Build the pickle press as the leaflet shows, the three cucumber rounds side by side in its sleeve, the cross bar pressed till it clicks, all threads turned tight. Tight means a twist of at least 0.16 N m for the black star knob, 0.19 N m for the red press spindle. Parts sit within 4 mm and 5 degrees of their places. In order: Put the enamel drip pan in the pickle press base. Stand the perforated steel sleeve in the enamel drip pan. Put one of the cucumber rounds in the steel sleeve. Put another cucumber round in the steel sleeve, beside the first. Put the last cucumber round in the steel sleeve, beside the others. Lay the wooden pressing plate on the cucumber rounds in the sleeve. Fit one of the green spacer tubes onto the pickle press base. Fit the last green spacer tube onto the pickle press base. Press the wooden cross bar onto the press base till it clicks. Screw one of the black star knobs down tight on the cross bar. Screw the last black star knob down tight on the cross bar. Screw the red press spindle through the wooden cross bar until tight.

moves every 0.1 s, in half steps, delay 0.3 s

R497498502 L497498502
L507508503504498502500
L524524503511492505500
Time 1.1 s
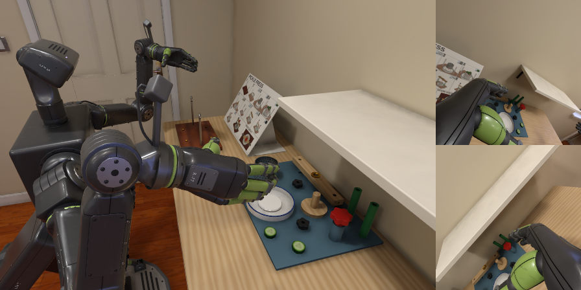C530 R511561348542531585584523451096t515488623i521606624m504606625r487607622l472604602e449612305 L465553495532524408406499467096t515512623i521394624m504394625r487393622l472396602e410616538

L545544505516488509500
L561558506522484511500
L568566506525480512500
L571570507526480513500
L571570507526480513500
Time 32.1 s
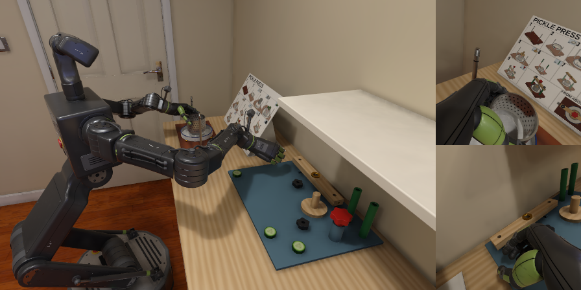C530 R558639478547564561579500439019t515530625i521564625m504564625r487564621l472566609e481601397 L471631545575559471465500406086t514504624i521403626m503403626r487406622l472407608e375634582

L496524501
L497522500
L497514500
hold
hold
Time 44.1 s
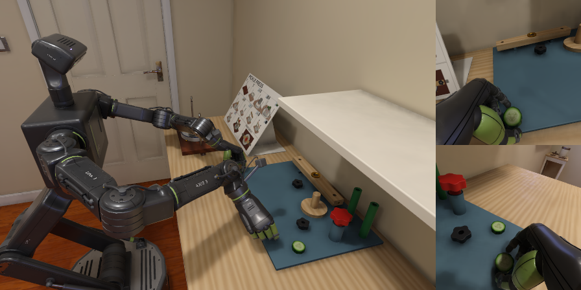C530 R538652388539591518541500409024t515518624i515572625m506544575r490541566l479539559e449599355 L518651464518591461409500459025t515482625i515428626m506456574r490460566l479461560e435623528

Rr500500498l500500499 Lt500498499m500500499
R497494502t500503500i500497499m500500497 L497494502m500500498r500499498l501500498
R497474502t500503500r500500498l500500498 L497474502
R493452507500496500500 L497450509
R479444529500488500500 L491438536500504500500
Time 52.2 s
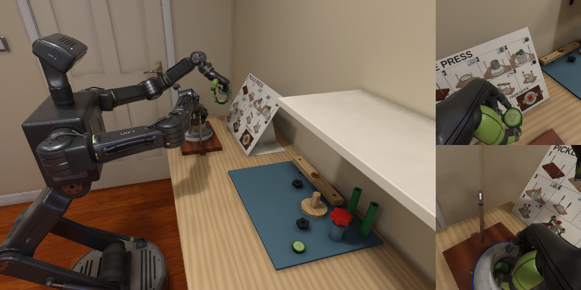C530 R469635548470591530571500570025t515518624i515573625m506544572r490540564l479539558e460595438 L505605543503590457400500492022t515480624i515431625m506456572r490459564l479461558e415602571

R498486497t500499500
R498464497i500501500
R499444484503504500500
R495432462507514503500r500500501l500500501e513464459
R495426440512522504500m500500501e519456433
R493426424515528507500
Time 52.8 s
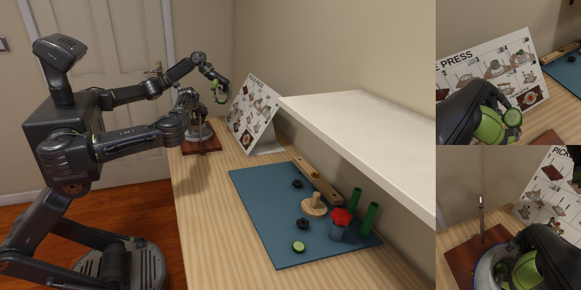C530 R469631548470591530571500570025t515519624i515574625m506544573r490540565l479539558e460593438 L505605543503590457400500492022t515480624i515431625m506456572r490459564l479461558e415602571

R495430416516530509500 L488502496502502499500
R500438412516530506500 L469512497502508499500
R512452409515530507500 L447522498500516500500
R528470407515528507500e502496408 L429532496500522500500
R545494410513524505500 L417536492500526500500
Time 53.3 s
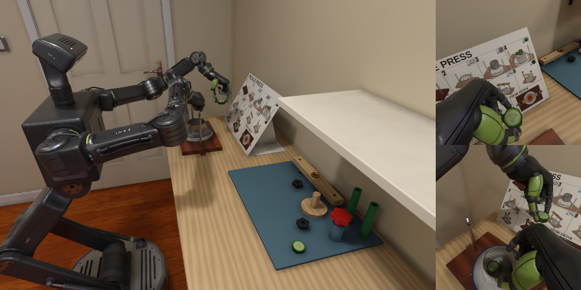C530 R468613532475585546585496553026t515518624i515574625m506543574r490540566l478539559e465583420 L504605542503591458400500493022t515480624i515431625m506456572r490459564l479461558e414602572

R558516416511520505500 L411538491498528501500
R567530421508516504500 L415540493498526501500
R568534426508514504500 L421546494500524500500
R568536426507514503500e487532436 L439548494500520500500
R567536429507514503500e484528438 L468544496
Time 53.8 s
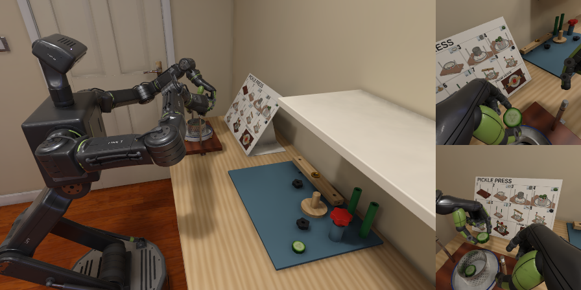C530 R478607509484577562595495530026t515518624i515574625m506543574r490540566l478539559e466585395 L484614541495591458401501513022t515480624i515431625m506456572r490459564l479461558e400612580

R569538428507516503500e482528442 L488532496500504503500
R569538428507516503500 L498514497e494502502
R569536428507514503500
R566536427507514503500
R563536429507514503500
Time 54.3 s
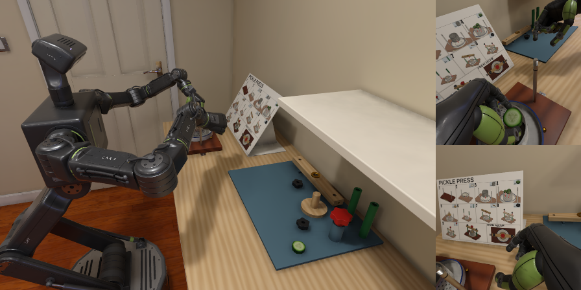C530 R498617490491572569599497516026t515518624i515574625m506543574r490540566l478539559e462594377 L471626541489591459404500526022t515480624i515431625m506456572r490459564l479461558e388618585

R564534431508514501500
R556528441507512503500
R543522453504510502500
R525512470503506500500
hold
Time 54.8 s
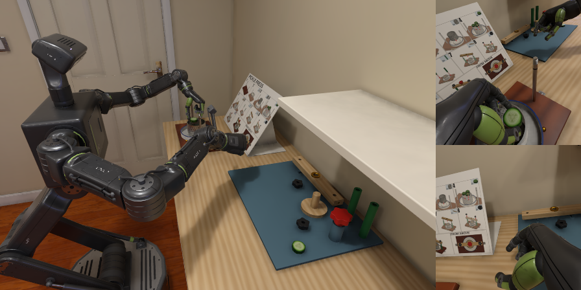C530 R517628471498566575600499503026t515518624i515574625m506543574r490540566l478539559e456601366 L471627540488591459404500527022t515480624i515431625m506456572r490459564l479461558e388617585

hold
R497498500
L497498500
L499498498
L500500497
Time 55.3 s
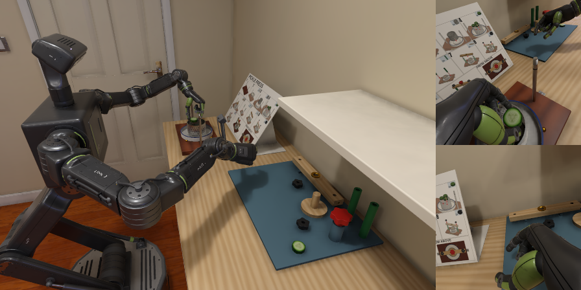C530 R523631464501565576600500498026t515518624i515574625m506543574r490540566l478539559e455603364 L471627540488591459404500527022t515480624i515431625m506456572r490459564l479461558e388617585

L501506494
L499518496
L499524498
L498526501
L497520500
hold
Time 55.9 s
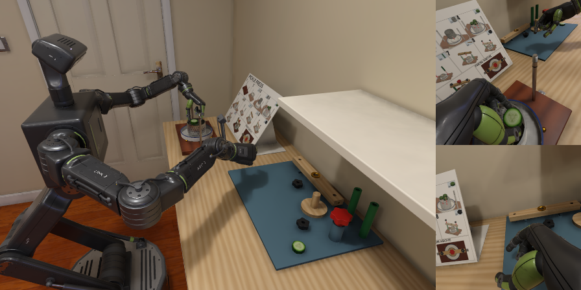C530 R523631464501565576600500498026t515518624i515574625m506543574r490540566l478539559e455603364 L472630540488591459404500527022t515480624i515431625m506456572r490459564l479461558e388618585

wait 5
L499498498
hold
hold
L499496498t499499500i500501500
Lt499500500i500501500
Lt500502500i500498500
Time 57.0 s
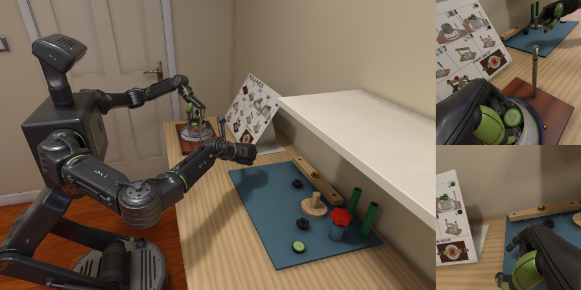C530 R523631464501565576600500498026t515518624i515574625m506543574r490540566l478539559e455603364 L472633540488591459404500527022t515480624i515431625m506456572r490459564l479461558e387619584

Lt501504500i500496500
hold
Lt500501500i500495500
hold
hold
Lt500501500i500497500
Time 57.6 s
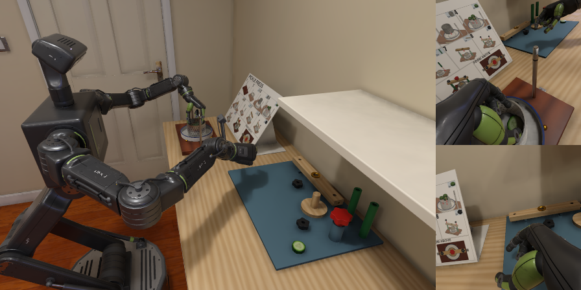C530 R523631464501565576600500498026t515518624i515574625m506543574r490540566l478539559e455603364 L472633540488591459404500527026t515483624i515428626m506456572r490459564l479461558e387619584

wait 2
Lt500502500i499497500
Li499496500
L499486498
L499464498i500496500
L503442505496492498500i500498500
L509430516489482498500t500499500i500502500m500500501r500500501l500500501
L511428526484474499500t500498500m500500502
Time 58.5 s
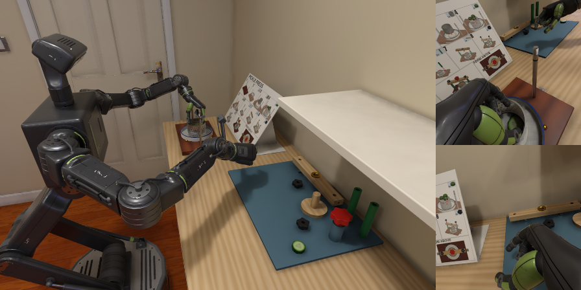C530 R523631464501565576600500498026t515518624i515574625m506543574r490540566l478539559e455603364 L472632540488591459404500527028t515483624i514424625m506456572r490459564l479461558e387619584

L513430530483470497500r500500502l500500502
L515430529482468498500
L515432529482468498500
L515432529482468498500
L514432527482470498500
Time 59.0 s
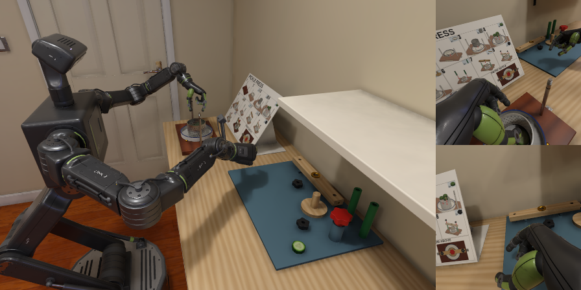C530 R523631464501565576600500498026t515518624i515574625m506543574r490540566l478539559e455603364 L475615544498586449400503509027t515482624i515424625m506456574r490459565l479461559e388614585

L514430527483470497500
L516432526483468497500
L516432526482468498500
L514436524483470500500
L512442521486474498500
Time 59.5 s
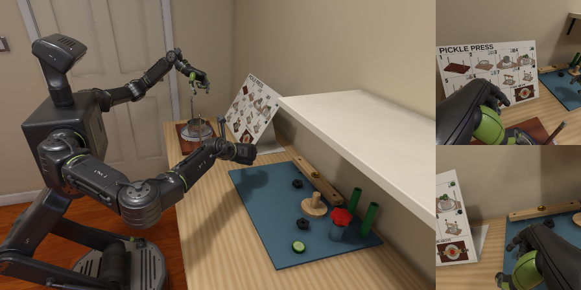C530 R523631464501565576600500498026t515518624i515574625m506543574r490540566l478539559e455603364 L480596552517575437402504479027t515482624i515424625m506456574r490459566l479461560e389609586

L508456514489480498500e503480500
L504472509493488500500
L501486504497494500500
hold
hold
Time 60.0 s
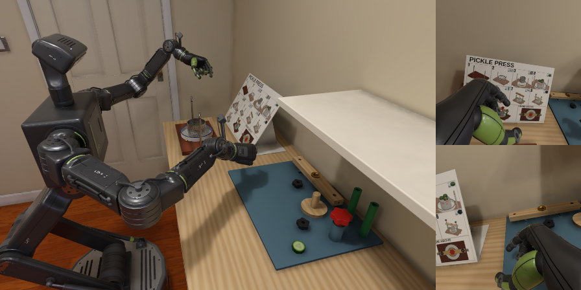C530 R523631464501565576600500498026t515518624i515574625m506543574r490540566l478539559e455603364 L485580558535565433411500454027t515482624i515424625m506456574r490459566l479461560e391603586

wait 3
L498498497
hold
hold
L496498498 B500499499
B502494491
B506483477
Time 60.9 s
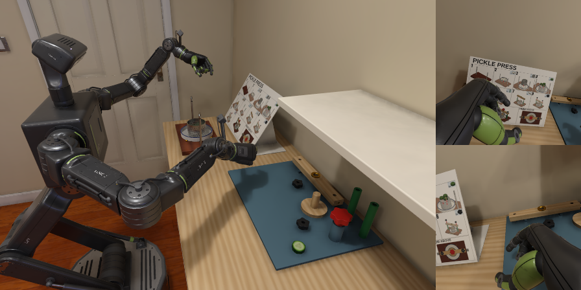C530 R523631464501565576600500498026t515518624i515574625m506543574r490540566l478539559e455603364 L485578559537564433412500452027t515482624i515424625m506456574r490459566l479461560e391602586

B509471461
B512460448
B514453438
B514448432
B514448431
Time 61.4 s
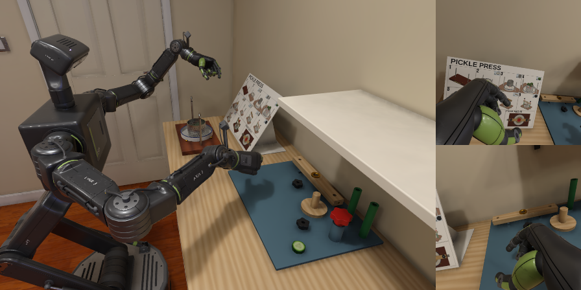C530 R528631443508565576599500490026t515518624i515574625m506543574r490540566l478539559e452603352 L498579541531564430409500459027t515482624i515424625m506456574r490459566l479461560e404602578

B513451435
B512458444
B510466455
B507477468
B503489485
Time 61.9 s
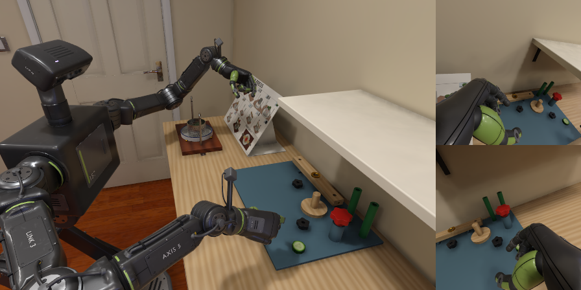C530 R532631376526564572594501465026t515518624i515574625m506543574r490540566l478539559e436603308 L527578478512564425401500484027t515482624i515424625m506456574r490459566l479461560e444602539

hold
hold
hold
hold
hold
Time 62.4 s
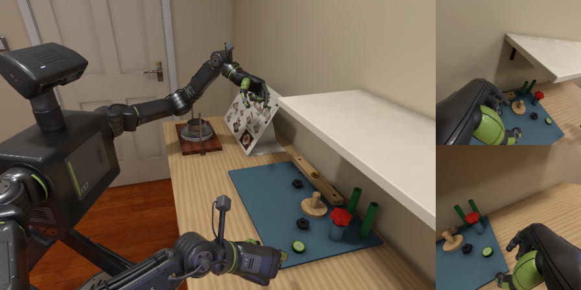C530 R529631356532565569591500458026t515518624i515574625m506543574r490540566l478539559e426603292 L532578459507564424400500491027t515482624i515424625m506456574r490459566l479461560e457602521

hold
R497498500
hold
hold
hold
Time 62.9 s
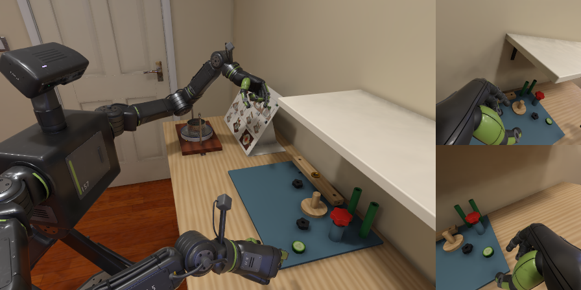C530 R529631356532565569591501458026t515518624i515574625m506543574r490540566l478539559e426603292 L532578458506564424400500491027t515482624i515424625m506456574r490459566l479461560e458602521

Lt500501501i501498501m500500502
Lt500509502i501489502m499500515
Lt500520501i504480501m498482538
Lt500526498i507476498m499451547
Lt500521497i506482497m499439534
Li505489498m502458513
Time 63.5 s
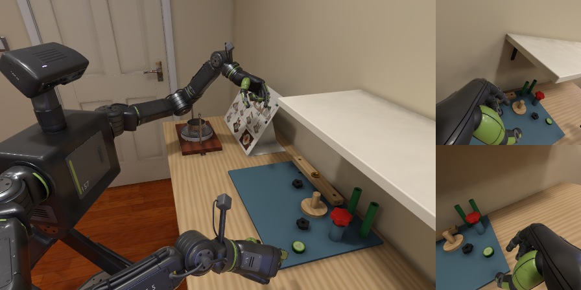C530 R529631356532565569591500458026t515518624i515574625m506543574r490540566l478539559e426603292 L532578459506564424400500491031t515484625i515420626m506457578r490459566l479461560e458602521

Lm502478501
hold
hold
hold
hold
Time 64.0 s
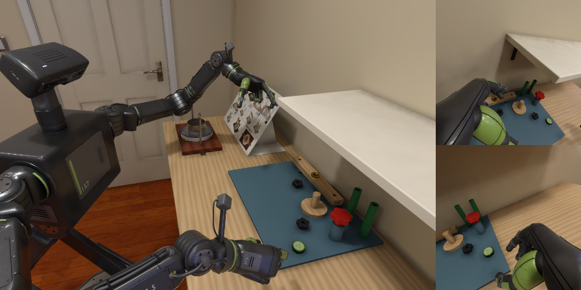C530 R529631356532565569591500458026t515518624i515574625m506543574r490540566l478539559e426603292 L532578459506564424400500491096t515512623i523394624m506398625r490459566l479461560e458602521

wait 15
R511504509495502503500t500492500i499509500 L482504481500496500500t500485501i500514501m500511500
R527512521487506506500 L463510460500494500500t500484501i500515501m500512500
R543520534482508510500i500507500 L447516442500490500500t500486501i500513501m500511500
R554526543479510512500 L440520427503486500500t500489500i500511500m500512500
R559530546476512514500 L450522411503480500500t500487500i500512500m500512500
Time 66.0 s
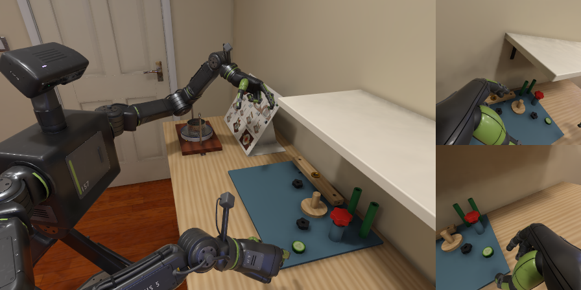C530 R531632357531567567590501457031t515515624i515579625m506544574r490540566l478539559e428603293 L530579456508564424401500489089t515504624i523402626m506399626r490459566l479461560e457602522

R562532547474514516500 L469520400501474502500t500488500i500510500m500512500
R563530544476512514500 L503512403501468502500t500496500i500504500m500511500
R557528540476512512500 L536506412503464500500t500498500i500504500m500505500
R543522534480510509500 L559508420503464500500t500502500i500501500m500500499
R529514524486506508500 L571516431504464502500t500496499i500504499m500501499r500500499l500500499
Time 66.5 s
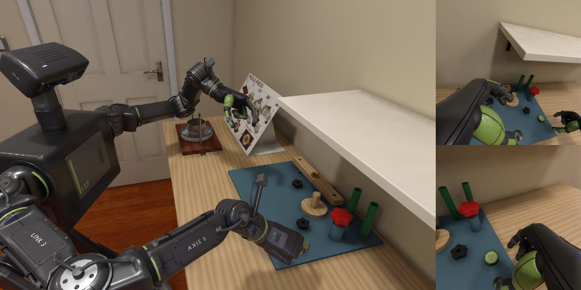C530 R547641369528583548585502448038t515510624i515583625m506544574r490540566l478539559e447601312 L520585433522565428404499471051t515485625i523420626m506418626r490459566l479461560e461604517

R514506512492504503500 L575536450503468500500t500498500i500502500m500503500r500501500l501500500e532496424
L576554466502474499500t500497500i500502500m500503500r500500499l500500499e520510442
L571572487502482499500t500499500r500500501l500500501e508528470
L564584504503488500500
L562586515500492500500
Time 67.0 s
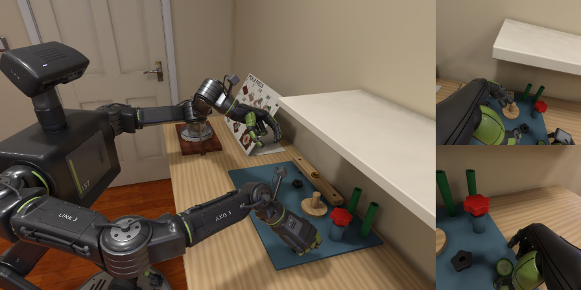C530 R557646375524591534582500442038t515510624i515583625m506544574r490540566l478539559e457600333 L539592416543567439419500442045t515483624i523424625m506423625r490460566l479461559e476600493

L560590516500494500500t500501500
L559590515500494500500
L557588512500492500500e499532484
Re503492505 L557586512500492500500
L554580514500494500500
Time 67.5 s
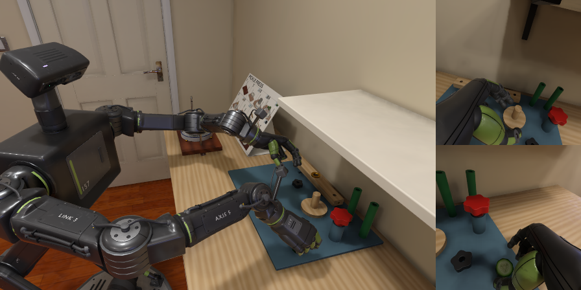C530 R557646375525591534581500442038t515510624i515583625m506544574r490540566l478539559e457600333 L558615417548568445424500434044t515482624i523424625m506424625r490459567l479461560e476610487

L542564512500496500500i500499500
L530546508500496500500
L515524504
hold
hold
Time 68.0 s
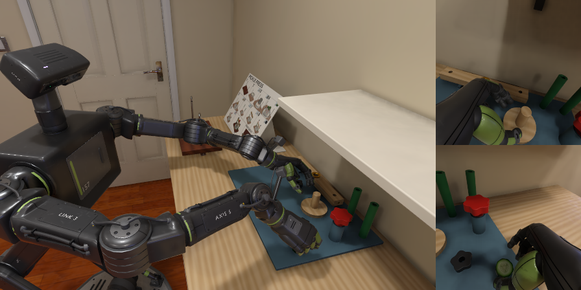C530 R557646375525591534581500442038t515510624i515583625m506544574r490540566l478539559e457599333 L572636420550568447428500431044t515483624i523424625m506424625r490459567l479461560e476617482

hold
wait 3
L500496500
hold
L497496500
hold
